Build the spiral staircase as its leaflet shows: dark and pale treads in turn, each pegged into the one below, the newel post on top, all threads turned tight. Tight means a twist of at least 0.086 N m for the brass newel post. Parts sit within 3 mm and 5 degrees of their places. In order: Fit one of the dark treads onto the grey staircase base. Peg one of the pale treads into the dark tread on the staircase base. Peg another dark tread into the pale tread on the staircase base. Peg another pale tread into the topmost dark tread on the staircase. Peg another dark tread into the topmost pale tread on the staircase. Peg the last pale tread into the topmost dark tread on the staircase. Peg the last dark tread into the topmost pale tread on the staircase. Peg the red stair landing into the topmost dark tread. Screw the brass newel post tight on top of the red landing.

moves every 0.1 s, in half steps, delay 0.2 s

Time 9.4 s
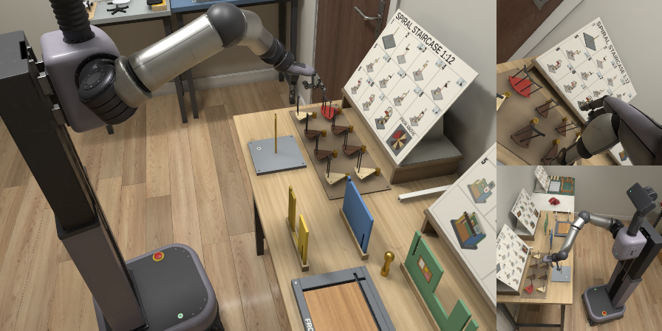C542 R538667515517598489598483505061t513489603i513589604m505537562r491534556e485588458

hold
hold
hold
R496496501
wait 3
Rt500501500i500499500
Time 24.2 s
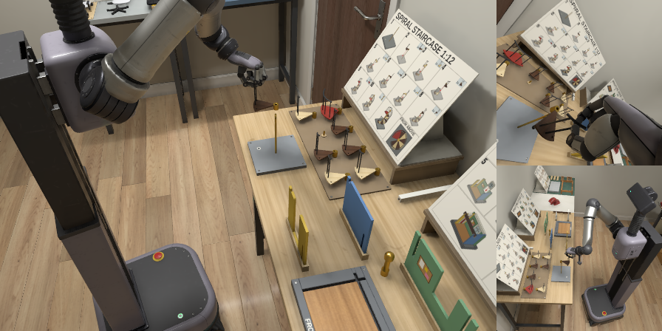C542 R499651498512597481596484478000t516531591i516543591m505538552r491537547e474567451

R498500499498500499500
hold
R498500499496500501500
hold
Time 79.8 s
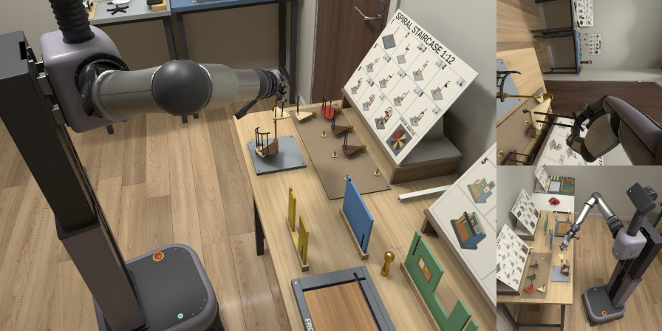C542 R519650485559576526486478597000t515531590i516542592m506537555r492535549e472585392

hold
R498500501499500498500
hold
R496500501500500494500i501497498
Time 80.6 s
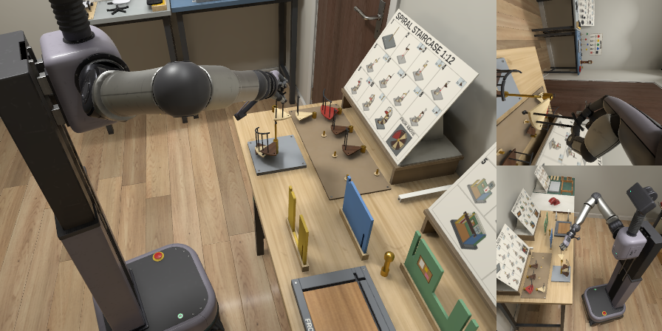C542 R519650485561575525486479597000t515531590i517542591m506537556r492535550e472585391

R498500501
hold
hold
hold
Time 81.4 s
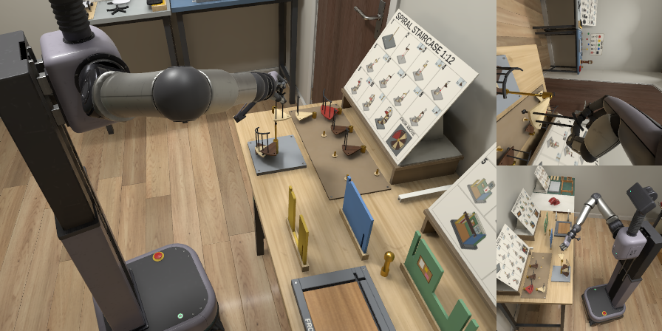C542 R519650485564573525485480597000t515531590i517542591m506537555r492535549e472587391

R501500504
R501500502m500500499
R501500502502500501500
Rr500500499
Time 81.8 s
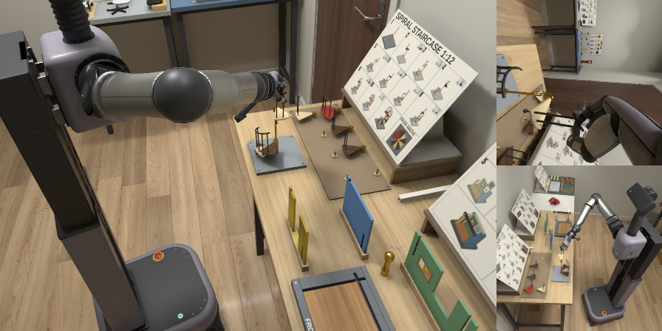C542 R519650485564573526485479597000t515531590i516542591m506537555r492536548e472587390

hold
hold
hold
hold
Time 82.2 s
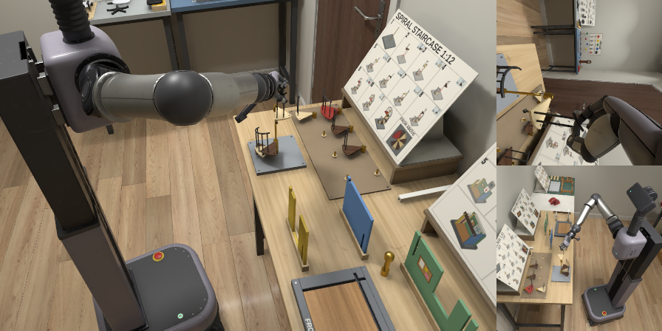C542 R520651485564573526485478596000t515531590i516542591m506537554r492536548e472588390

hold
hold
hold
R497498503
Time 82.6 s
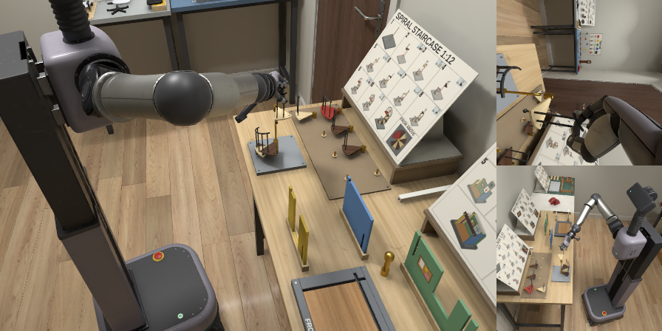C542 R520651485564573526485478596000t515531590i516542591m506537554r492536547e472588390

hold
hold
R496498501
hold
R498498501t501505498i501496497m500501499r500501499
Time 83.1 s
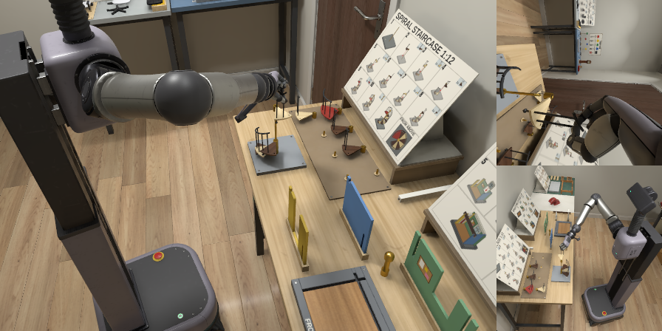C542 R519650485564573526485478596000t515531590i516542591m506537554r492536547e472588390

hold
hold
hold
hold
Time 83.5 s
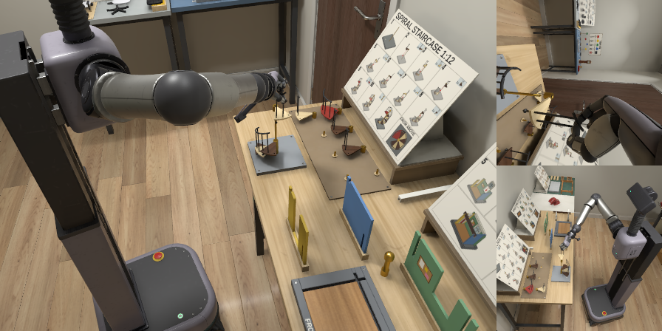C542 R519650485564573526485478596000t515531590i516542591m506538553r492537547e472588390

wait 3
R500502500
R501506498
R501514498
R501520498t500503499i500497498r500499501
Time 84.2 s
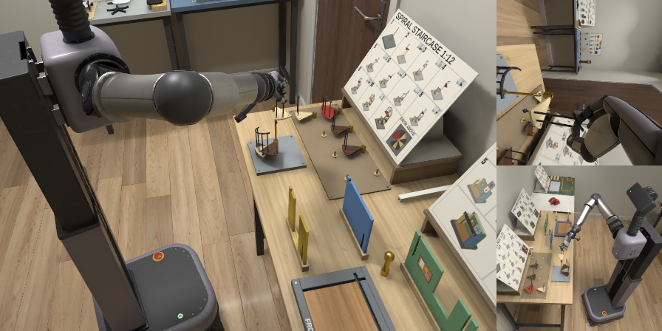C542 R519651485564573526485478596000t515531590i516542591m506538553r492537547e472588390

R500522500t500502499m500499501r500499502
R499520502m500499502
Rm500499503r500499502
hold
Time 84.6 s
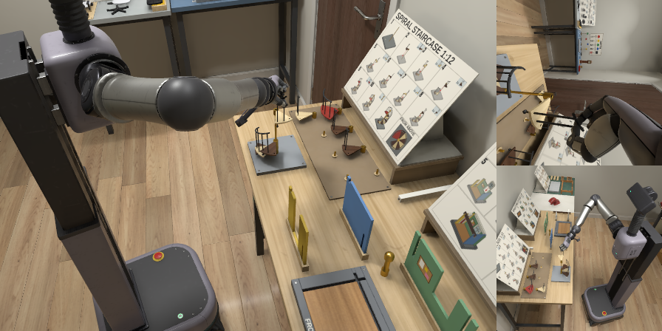C542 R520654484563573526485478596000t515531590i516542591m506538553r492536548e473590390

hold
hold
Rt501503499
hold
hold
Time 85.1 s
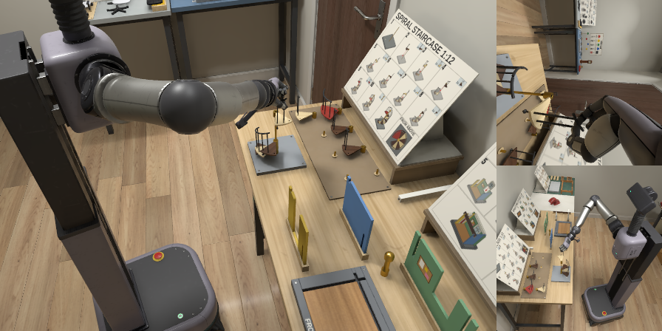C542 R520655485564573526485478596000t515531590i516542591m506537556r492535549e473592390

R499514502498500499500
R497530503
R495556503498504499500m500500499e516554496
R493572502499508498500e519566500
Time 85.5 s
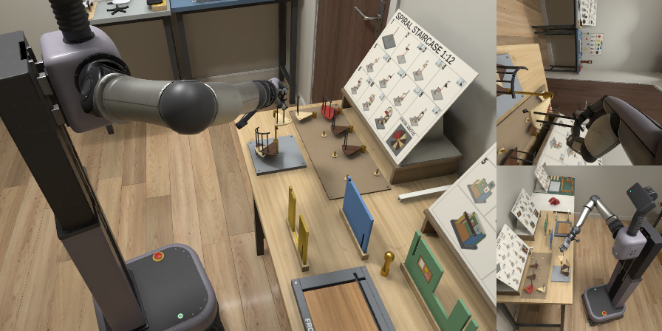C542 R520656485564573526485478596000t515531590i516542591m506537556r492535549e474592390

R492578500501516498500r500501499e519566500
R488572498501520498500t501504498e519556508
R488562498502520501500i501496498e516544509
R488552498500518500500e514538510
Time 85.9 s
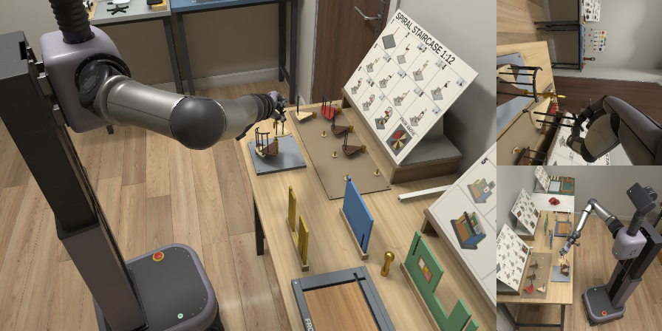C542 R519667485565572522490479597000t515531590i516542591m506537555r492535549e476600390

R492540500m499501499e510526507
R494528500
Rr500500499
R498506501
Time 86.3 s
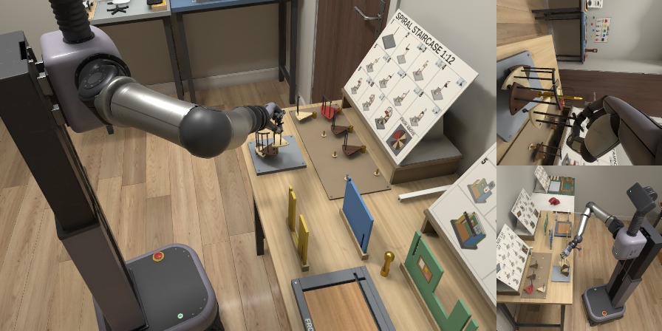C542 R518675484567572517499479598000t515531590i517542591m505537554r492536548e479607392

hold
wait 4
R498498501501498498500
R498500499501496496500
R499502498503498497500
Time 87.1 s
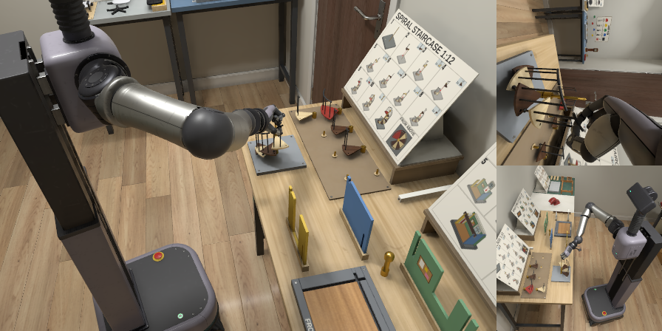C542 R517676484567572516499479598000t515531590i517542591m505538554r492536548e479608392

R499506496505498497500
R499508498
R499508498504500499500
R498508499
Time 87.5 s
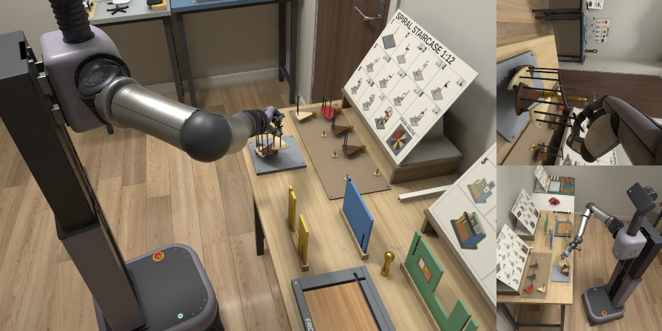C542 R517677484568571518497478598000t515531590i517542591m505538554r492536548e479609391

R498508499502500499500
Rt500503499i500497498
Rr500500501
Rm500499501
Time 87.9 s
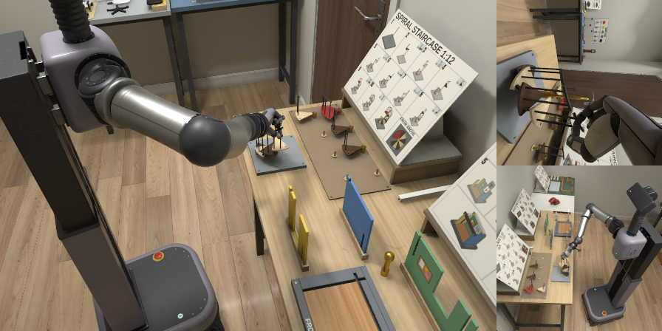C542 R517678483568570520497476597000t515531590i517542592m505538554r492536548e478611390

Rt501503499
Rt501504498i501495497m501500500
Rm500501499r500500499
hold
Rm500500499
hold
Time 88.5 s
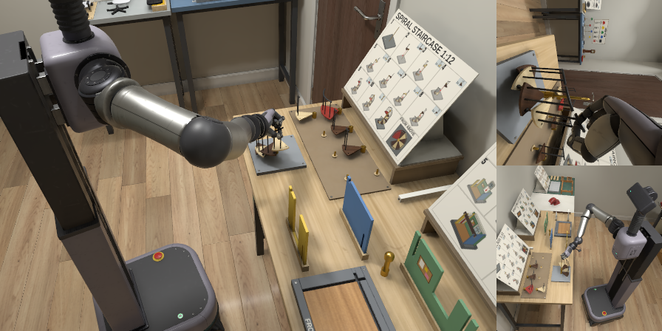C542 R517678483569570520497475597000t514531590i516542592m505538554r492536548e478611390

hold
Rt501502499i501497498
Rt500499500i500499500
Rt500498500i500501500
Rt500497500i499503500
Rt500496500i499504500
Rt500492500i499511500m500500502r500499502
Rt500492501i499512500m500498503r500499504
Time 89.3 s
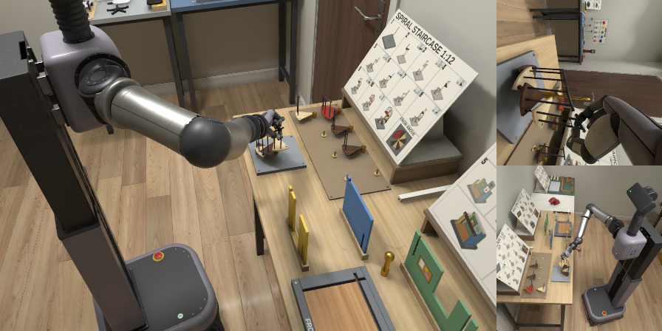C542 R517679483568570520497475597000t514529590i516544592m506538553r492536547e478611390

Rt500496501i499509500m500499506r500499505
Rt500499500m500499506r500499505
Rm500501505r500499504
R499488502
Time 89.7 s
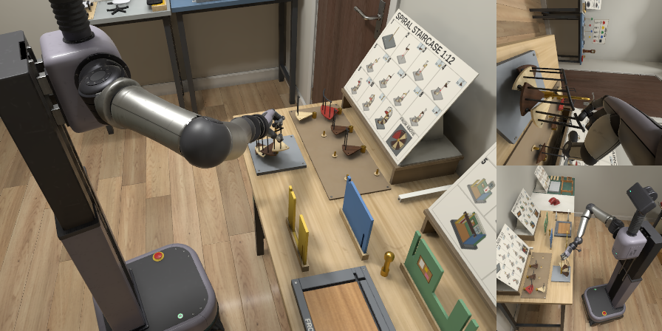C542 R517679483569570520497475597012t514522591i515556592m506536558r492534552e478611390

R499470502
R513452504499504502500m500500501
R539440510499508502500
R572446516499516504500
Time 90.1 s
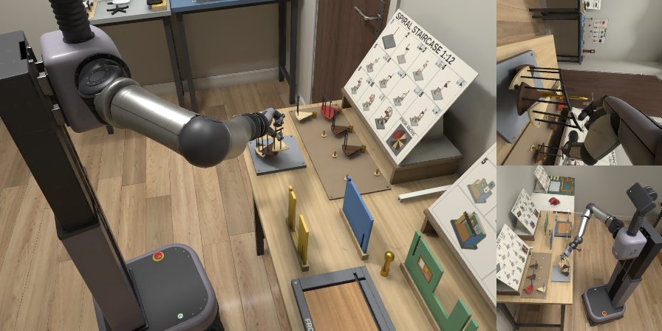C542 R518676483569570520497475597012t514522590i514557592m506537562r492534555e478611390

R609464521498526506500
R635482525500532508500e548466582
R648492529499538510500e551476593
R652496530499540510500e549480605
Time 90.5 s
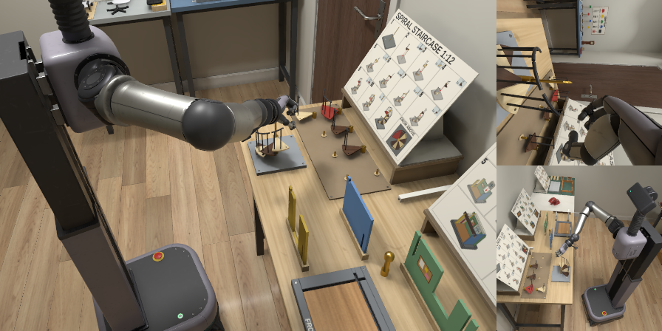C542 R529669485568572513506476597012t514522590i514557592m506537562r492534555e480604394

R652496530501544511500
R652498530500550513500
R652498530502556513500
R641498531504562514500
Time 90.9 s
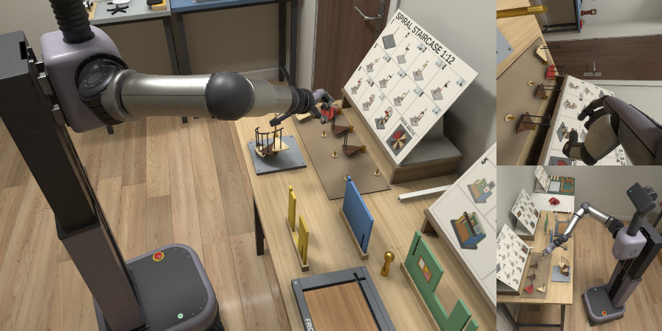C542 R553669489565576498529478593012t514522590i514557592m506537562r492534555e488600409

R625496530507564512500e508508670
R604492528509568513500e498532656
R578494526511570512500e492556634
R548506521513572512500
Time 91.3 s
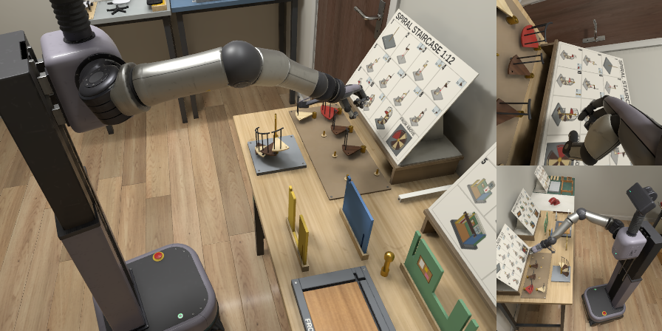C542 R575670492554582480559480578012t514522590i514557592m506537562r492534555e492598435

R510524516515574513500
R476542509515576513500
R441556501515576513500
R421562497514570510500
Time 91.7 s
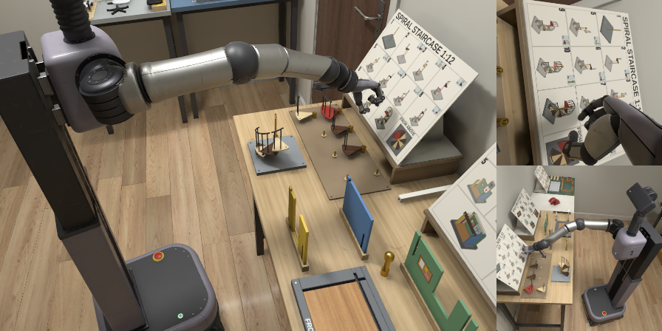C542 R583671495538587468586480548012t514522590i514557592m506537562r492534555e491608454

R420556494513556506500
R435544495510540503500
R458526495
R478512497502512501500
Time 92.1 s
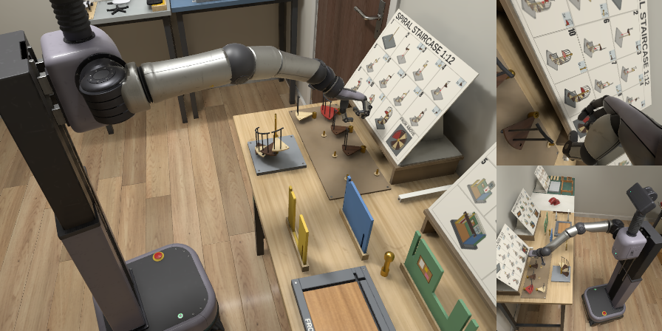C542 R572681494520591464598483513012t514522590i514557592m506537562r492534555e489612460

hold
hold
hold
hold
